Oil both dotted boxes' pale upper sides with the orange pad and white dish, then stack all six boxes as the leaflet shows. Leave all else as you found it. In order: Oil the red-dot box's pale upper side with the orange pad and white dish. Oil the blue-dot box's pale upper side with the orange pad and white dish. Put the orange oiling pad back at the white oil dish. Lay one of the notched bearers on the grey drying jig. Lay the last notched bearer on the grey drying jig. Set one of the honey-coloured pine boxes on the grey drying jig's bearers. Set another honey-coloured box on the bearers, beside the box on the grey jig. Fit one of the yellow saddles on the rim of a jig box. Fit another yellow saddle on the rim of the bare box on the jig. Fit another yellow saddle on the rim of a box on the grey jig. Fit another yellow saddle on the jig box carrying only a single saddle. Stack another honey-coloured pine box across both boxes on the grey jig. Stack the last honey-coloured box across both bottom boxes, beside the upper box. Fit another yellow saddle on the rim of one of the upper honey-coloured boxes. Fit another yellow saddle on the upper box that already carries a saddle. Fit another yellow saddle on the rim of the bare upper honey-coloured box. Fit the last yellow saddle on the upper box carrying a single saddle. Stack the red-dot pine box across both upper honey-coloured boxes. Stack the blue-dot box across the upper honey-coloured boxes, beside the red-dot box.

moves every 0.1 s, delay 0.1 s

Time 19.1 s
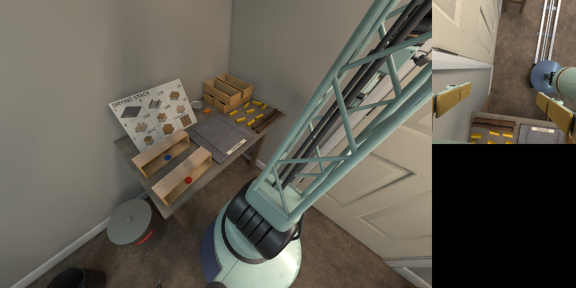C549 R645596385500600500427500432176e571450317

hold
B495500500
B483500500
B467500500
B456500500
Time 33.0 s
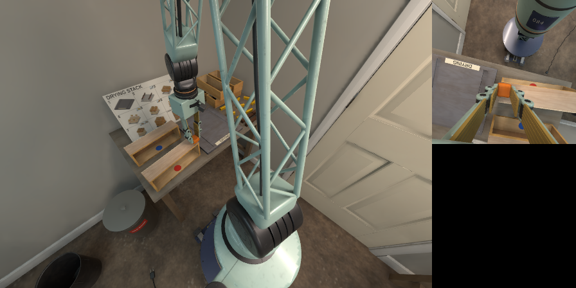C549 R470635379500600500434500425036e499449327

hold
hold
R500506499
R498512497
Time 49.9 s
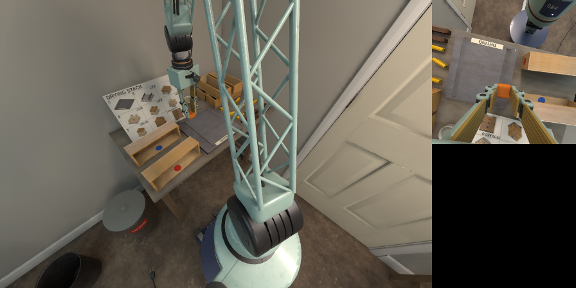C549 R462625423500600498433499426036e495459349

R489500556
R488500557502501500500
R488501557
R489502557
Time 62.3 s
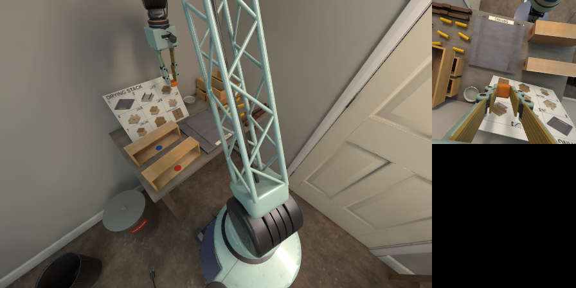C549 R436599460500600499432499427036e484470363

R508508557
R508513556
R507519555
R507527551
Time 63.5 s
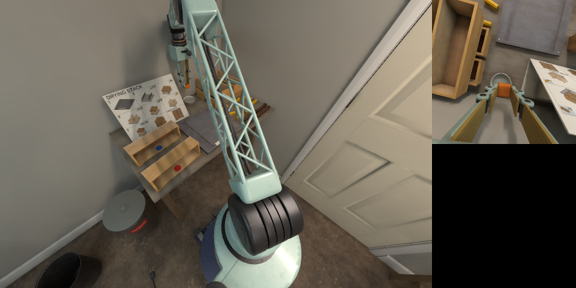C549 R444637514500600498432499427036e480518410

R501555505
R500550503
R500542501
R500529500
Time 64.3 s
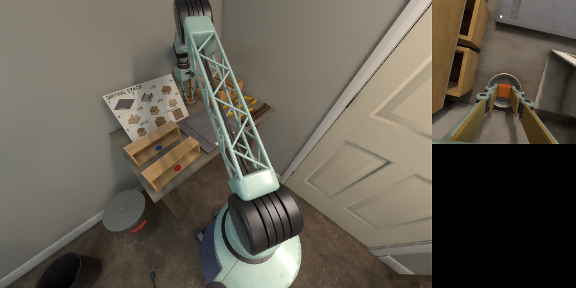C549 R444664516500600500432500427036e479529415

hold
hold
hold
R500501500
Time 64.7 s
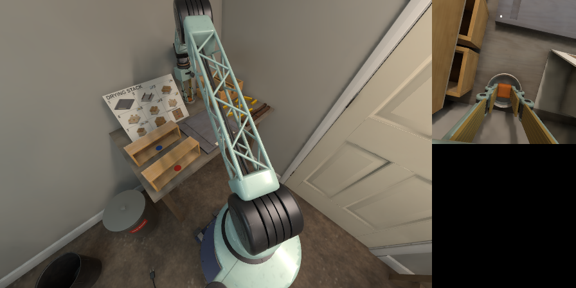C549 R444664516500600500432500427036e479529415

hold
hold
hold
R500492500
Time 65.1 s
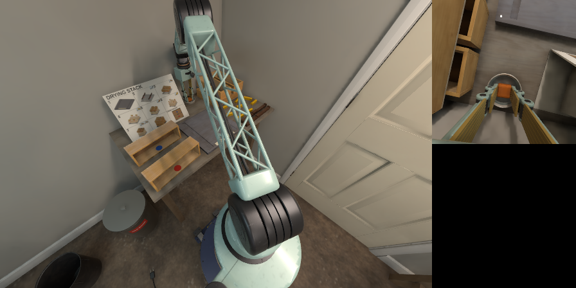C549 R444664516500600500432500427036e479529415

R500483500
R500470500
R500462499
R500453497
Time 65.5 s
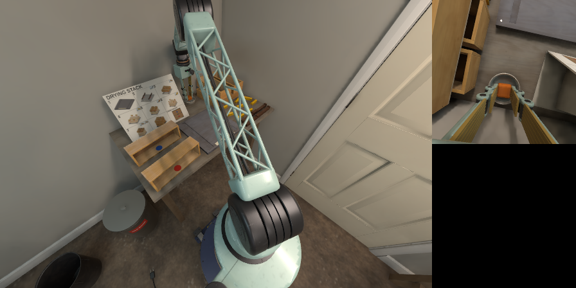C549 R444656516500600500432500427036e480523412

R499446495
R499445492
R498445489
R497447484
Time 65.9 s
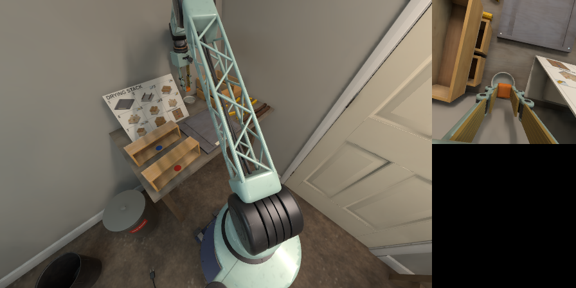C549 R444634513500600501432501427036e481511405

R497448479
R496451473
R496455468
R494461461
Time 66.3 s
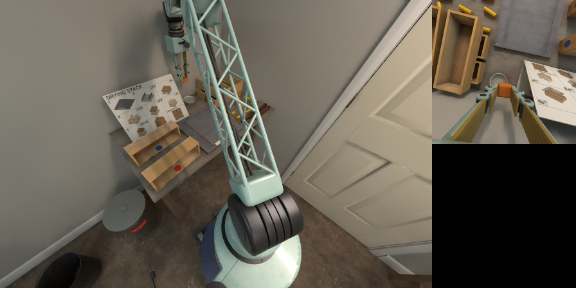C549 R442615505500600501432501427036e482500397

R494467456
R493475451
R493481448
R493488445
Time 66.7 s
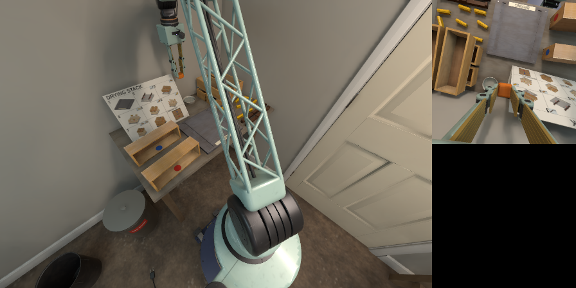C549 R440601488500600502432501427036e483484382

R493493444
R493498444
R492502444
R492506445
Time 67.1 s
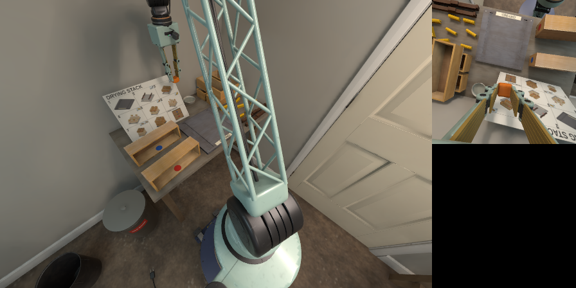C549 R436598462500600502432501427036e485468360

R493510445
R493515446
R493521449
R494530453
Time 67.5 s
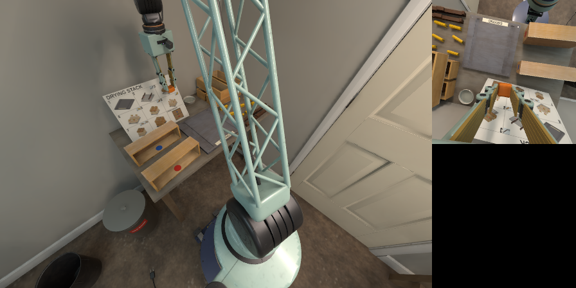C549 R433603440500600502432502427036e485461348

R495536457
R496542466
R496547474
R498547483
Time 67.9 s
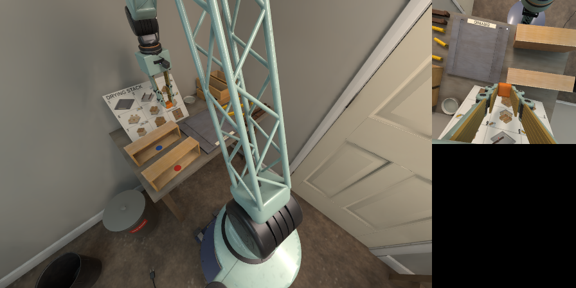C549 R431618424501600501432501427036e481461346

R499542490
R500530496
R500519498
R500508499
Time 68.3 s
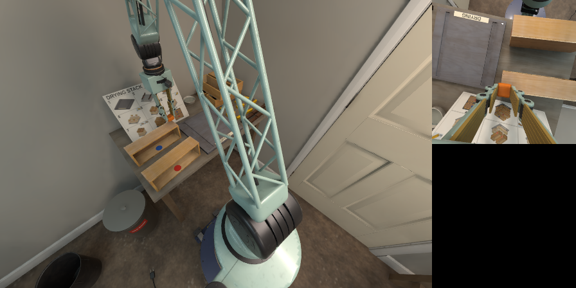C549 R430633420501600500432501427036e477465351

hold
hold
hold
hold
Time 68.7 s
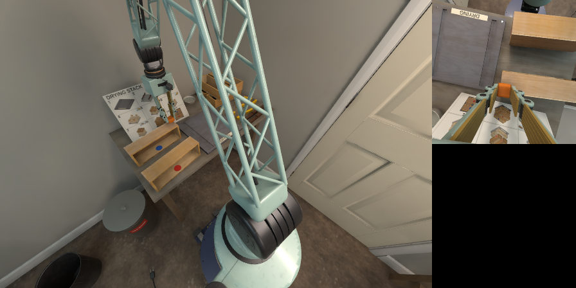C549 R430635420500600500432500427036e476466352

R499506500
R498511498
R491511490
R482504479
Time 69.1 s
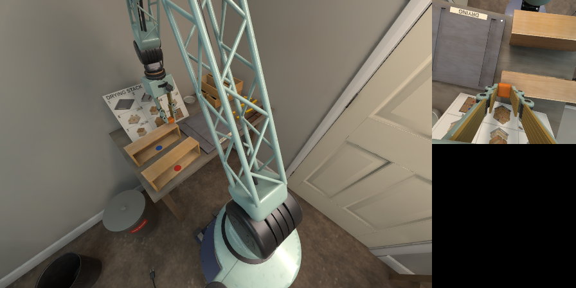C549 R430638419500600500432500427036e475467353

R471501468
R464501462
R462501458
R462500457
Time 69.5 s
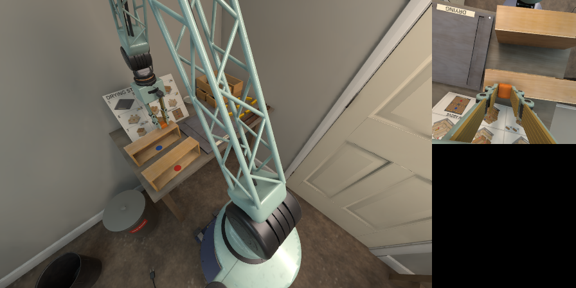C549 R417639406501600501432501427036e467466345

R462500458
R461501458
R462501458
R462500458
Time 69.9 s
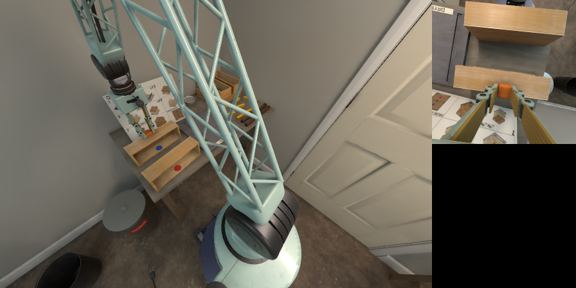C549 R403639390501600501432502427036e460465337

R463500459
R466501462
R476501467
R489501472
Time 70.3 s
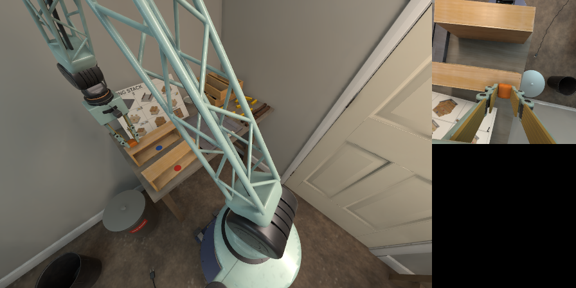C549 R388639374502600502432502427036e452466328

R506500479
R519500487
R528500505
R531500523
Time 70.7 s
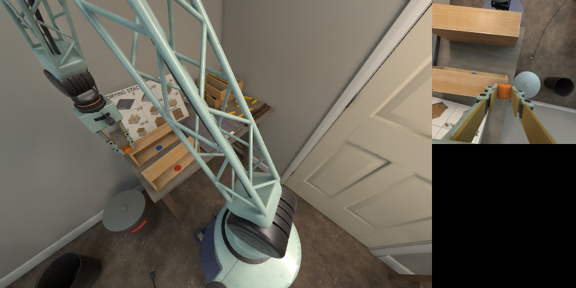C549 R388639365501600501432501427036e452464324

R535501536
R537500541
R539500543
R539501543
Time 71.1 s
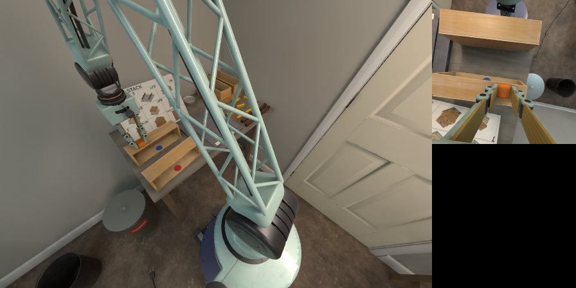C549 R404638379499600499432499427036e463462333

R538501542
R538500542
R538500542
R538501541
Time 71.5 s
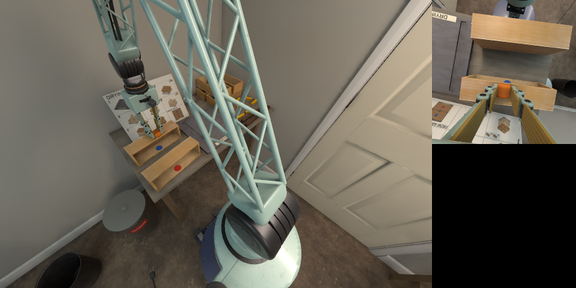C549 R420638396499600499432498427036e472463343

R534501538
R530500534
R522500525
R514501515
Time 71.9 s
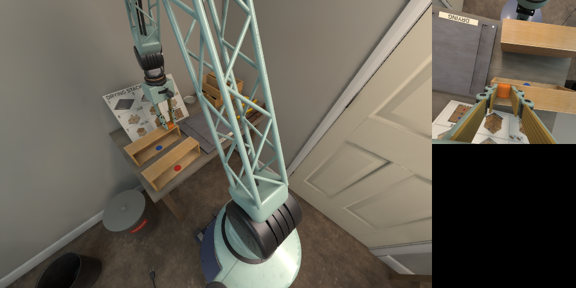C549 R434638411499600498432498427036e478464350

R505501506
hold
R500500500
hold
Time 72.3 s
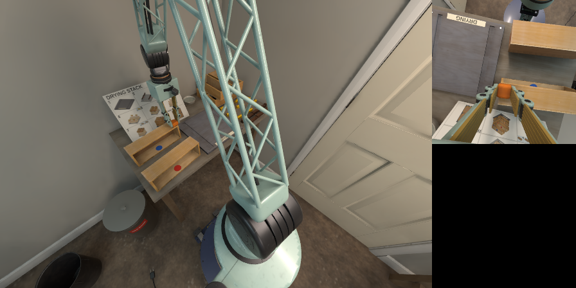C549 R437639414500600499432499427036e479464350

R500499501
R500495502
R502491506
R507490520500499500500
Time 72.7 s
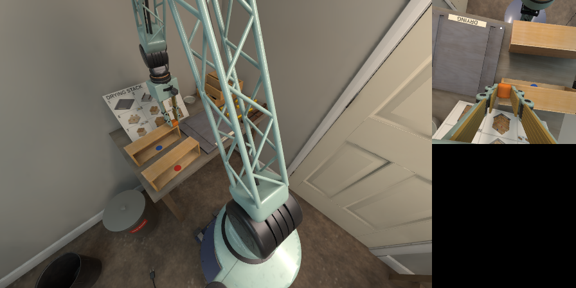C549 R437637414500600500432500427036e479463350

R512493536
R516496549500498500500
R518497554500498500500
R519498555501498500500
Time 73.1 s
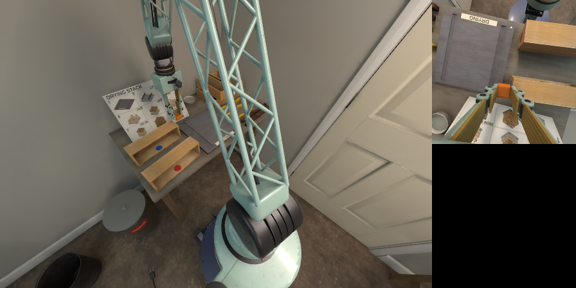C549 R441634427500600499433500425036e482466356

R519500556501498500500
R519500556502497500500
R519501556502497499500
R519503555502497499500
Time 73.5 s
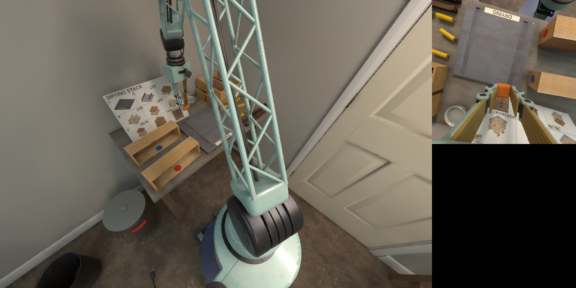C549 R449634450499600498436498423036e486473369

R518505556
R519509556502498500500
R518512554502497500500
R517520552
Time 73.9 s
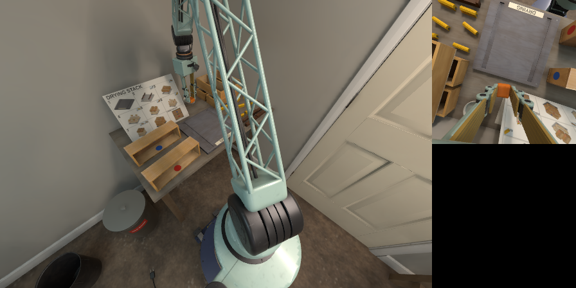C549 R457635473500600498439498421036e490483383

R516527548503498499500
R513538540503498500500
R510545530503498500500
R506547518503498500500
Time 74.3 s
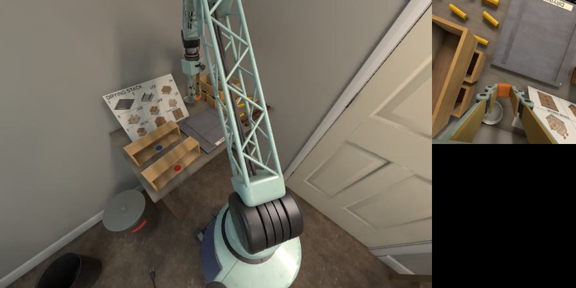C549 R465648494500600497442498419036e492502402

R501541508
R500530501
R499520500
R500509500
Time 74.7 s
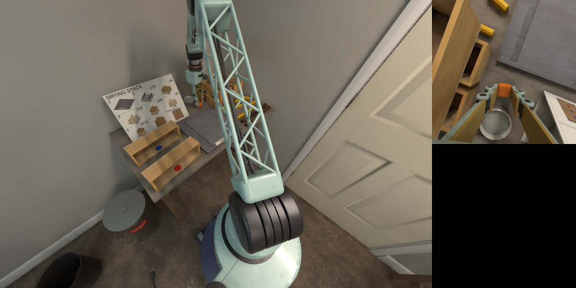C549 R466663497500600499443499418036e491508406

R500504499
R500500499
hold
R500501500500500500525
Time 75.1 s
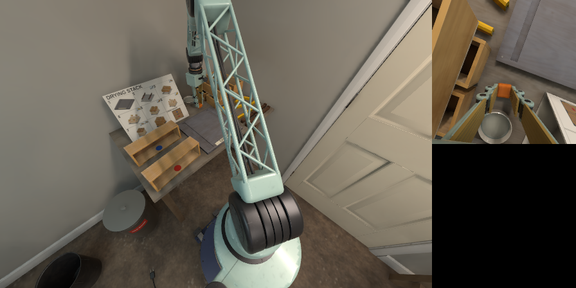C549 R466665497500600500443500418036e491509407

hold
hold
hold
hold
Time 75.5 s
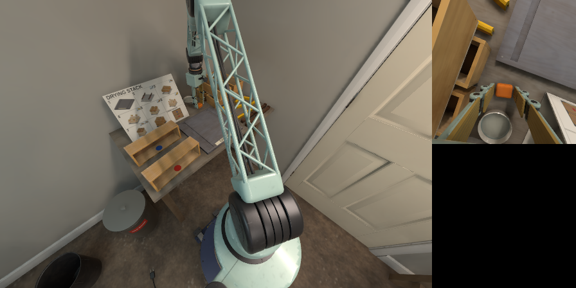C549 R466665497500600500443500418062e491509407

hold
R500491500
R500481500500501500500
R503465499500507500500
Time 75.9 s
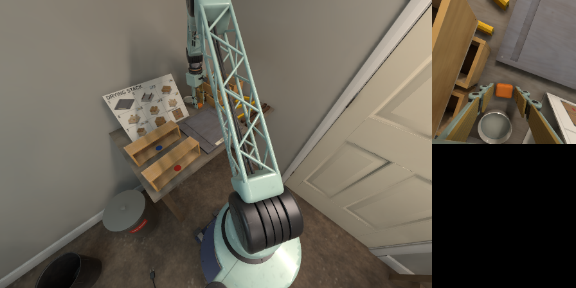C549 R466664497500600500443500418062e491508406

R507455499500512500465
R515448497500516500500
R523450495499518500500
R532456493499519500500
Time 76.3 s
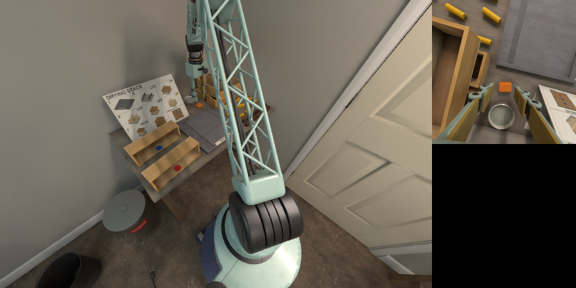C549 R469647497500600501431501427062e494499400

R538462492498519500500
R544470492498519499500
R547477491499519499500
R549484490499520499500
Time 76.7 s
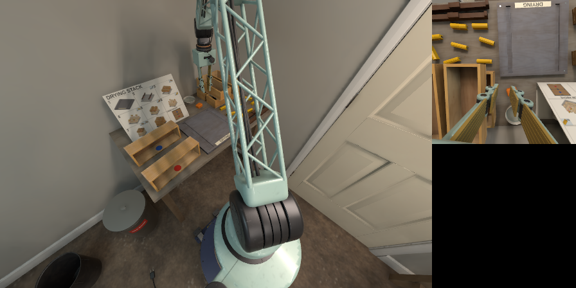C549 R486629493499600501412500452027e507486390

R549487490499520499500
R549493490499519499500
R548494490499519499500
R549497490499519499500
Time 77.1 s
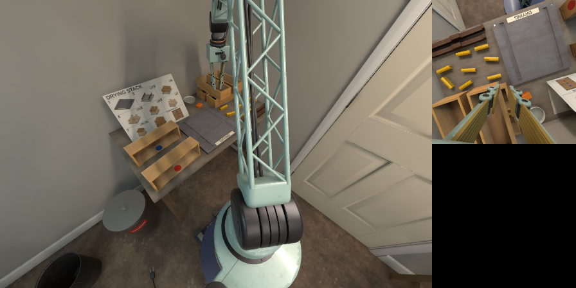C549 R504625489499600501403499475027e515481387

R548499490499519499500
R549500489499519499500
R549502490499520499500
R549505490499520499500
